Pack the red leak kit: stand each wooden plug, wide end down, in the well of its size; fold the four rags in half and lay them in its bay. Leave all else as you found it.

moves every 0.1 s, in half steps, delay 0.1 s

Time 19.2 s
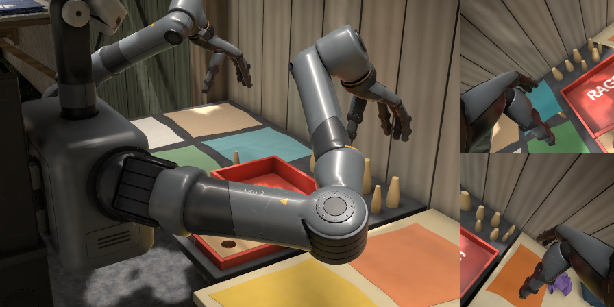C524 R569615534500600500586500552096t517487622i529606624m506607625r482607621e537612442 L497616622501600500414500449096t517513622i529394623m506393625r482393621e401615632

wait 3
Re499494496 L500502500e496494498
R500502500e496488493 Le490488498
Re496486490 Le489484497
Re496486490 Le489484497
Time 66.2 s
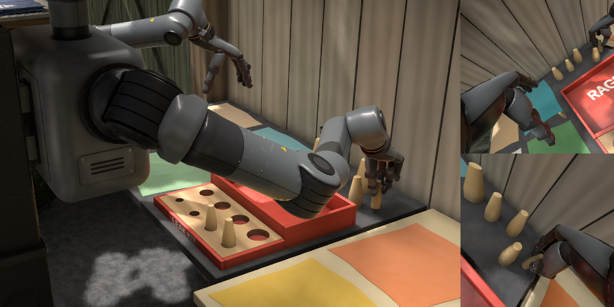C524 R587663575500600500570500572010t517532623i525560625m506558625r487542558e530612476 L497616622501600499414500449096t517513622i529394623m506393625r482393621e390593628

R490424498500498500500
R473424498500492500500
R449440495500484500500
R422472496499476501500t501508498i500495498m500495498r500501499e503498465
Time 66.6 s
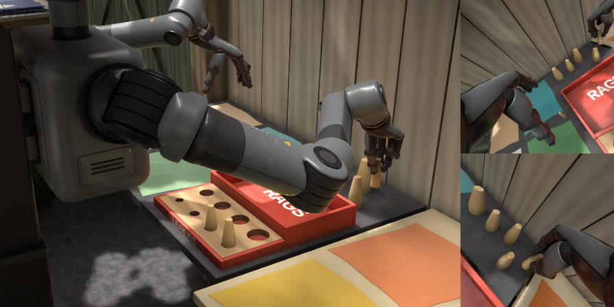C524 R584648575500600500568500573010t516532623i525560625m506558625r487542557e533608473 L497616622501600499414500449096t517513622i529394623m506393625r482393621e390593628

R407496494499472501500t501509497e498506463
R403504495500470500500t501510497i500495498e494512464
R400506495500470500500m500495498e493514469
R400508495499470501500
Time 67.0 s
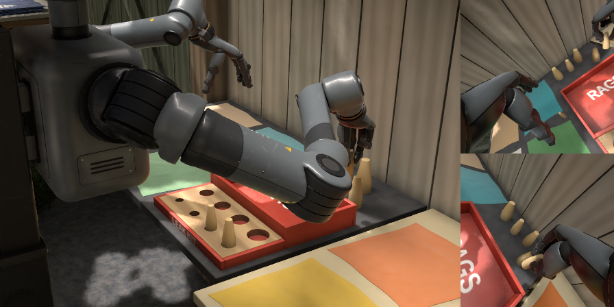C524 R566644574501600500552499585010t517532623i525559624m506557625r486543557e532609465 L497616622501600499414500449096t517513622i529394623m506393625r482393621e390593628

R400508495499470501500
R401506497499470501500
R400506495500470503500
R401506494500470503500
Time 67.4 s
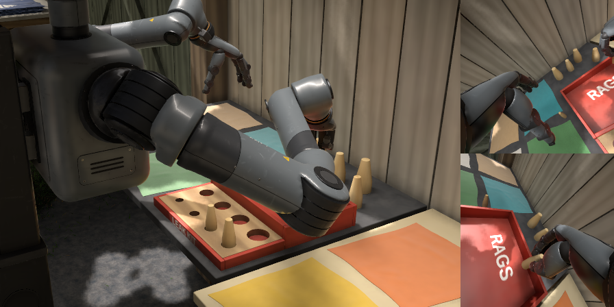C524 R544645573501600500532500595010t517532623i525559624m506557625r486543557e531612460 L497616622501600499414500449096t517513622i529394623m506393625r482393621e390593628

R403506495499470501500
R403506495500470500500t501508498
R401506497500470500500t501507498i500496499m500496498
R401504497499470501500
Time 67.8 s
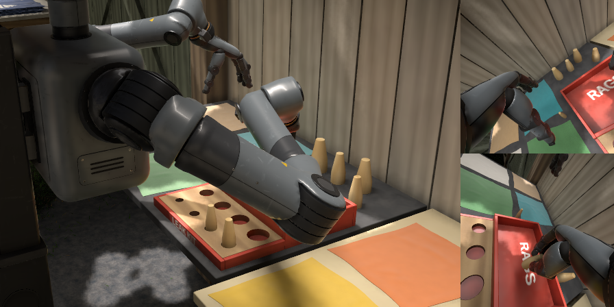C524 R523647572500600500510500599010t517532623i525559624m506557625r486543557e529614459 L497616622501600499414500449096t517513622i529394623m506393625r482393621e390593628

R403504495500470503500t500507498
R404508491501472501500m500497499
R406514484503474500500e493510501
R409518476503474500500
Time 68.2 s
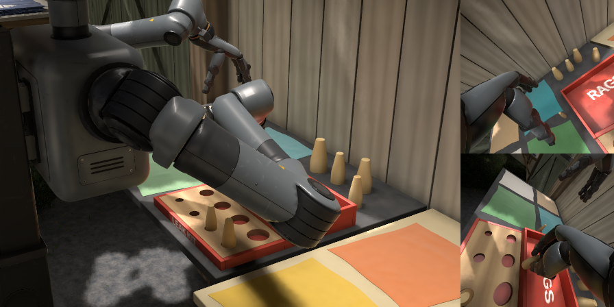C524 R502648571500600500489500599010t516532623i525559624m506557625r486543557e528617460 L497616622501600499414500449096t517513622i529394623m506393625r482393621e390593628

R418522467504478502500
R428524464504482502500
R444526470504486502500
R463528477503490500500
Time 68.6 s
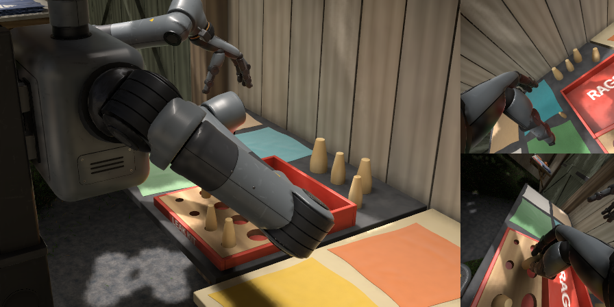C524 R484653564500600503472497596010t516532623i525559624m506557625r486543557e525620457 L497616622501600499414500449096t517513622i529394623m506393625r482393621e390593628

R479528487
R492522497
R497514500
hold
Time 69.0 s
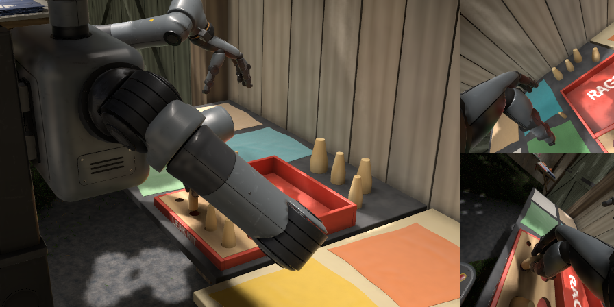C524 R478658561500600505468496595010t516532623i525559624m506557625r486543557e522623454 L497616622501600499414500449096t517513622i529394623m506393625r482393621e390593628

hold
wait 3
R501500501
R501502501501500499500
R500504500503500497500
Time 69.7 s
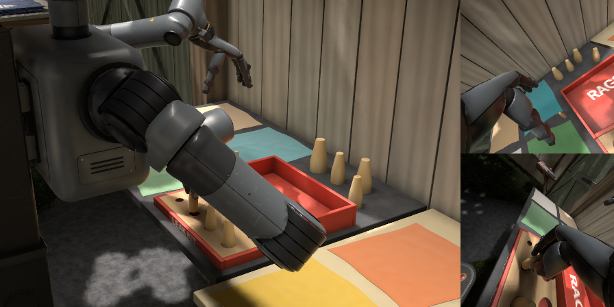C524 R478659561500600504468496595010t516532623i525559624m506557625r486543557e522623454 L497616622501600499414500449096t517513622i529394623m506393625r482393621e390593628

R499506499503500494500
R500504500503500494500
R500504500
hold
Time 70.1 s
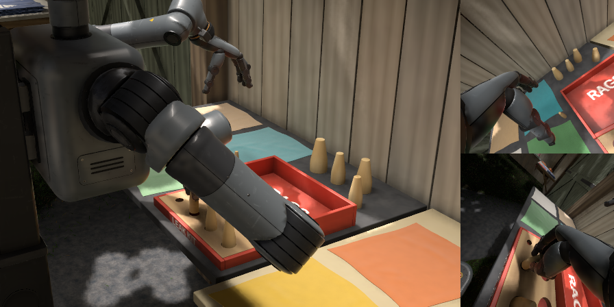C524 R478660561503600506468495595010t516532623i525559624m506557625r486543557e521624454 L497616622501600499414500449096t517513622i529394623m506393625r482393621e390593628

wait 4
R499500499
hold
R499502499t502507498m500496498
hold
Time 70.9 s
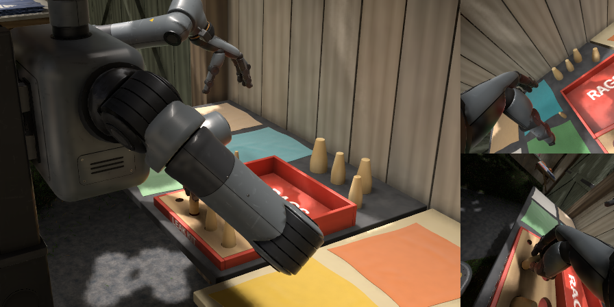C524 R478660561503600507468495595010t516532623i525559624m506557625r486543557e521624454 L497616622501600499414500449096t517513622i529394623m506393625r482393621e390593628

R500504500
R500504500
R500506500
R500506500
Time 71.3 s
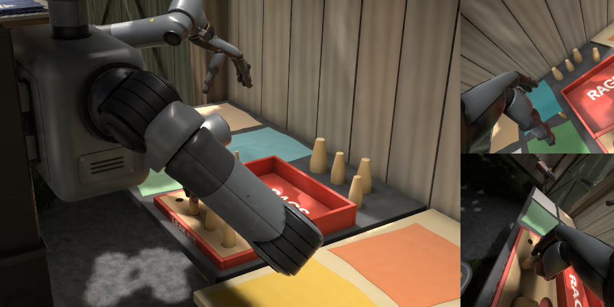C524 R478661561503600507468495595010t517532623i525559624m506557624r486543557e521625453 L497616622501600499414500449096t517513622i529394623m506393625r482393621e390593628

hold
R500504500
Rt500508498
hold
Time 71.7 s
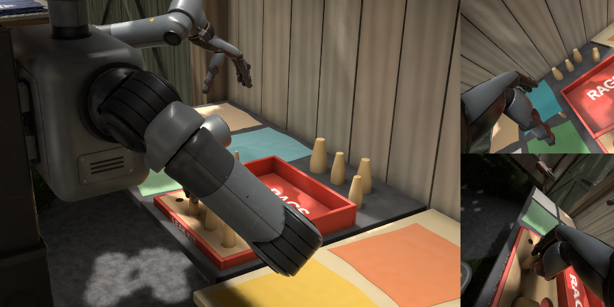C524 R478662561503600507468495595010t517532623i525559624m506557624r486543557e520625453 L497616622501600499414500449096t517513622i529394623m506393625r482393621e390593628

hold
hold
R499502499
R499506499
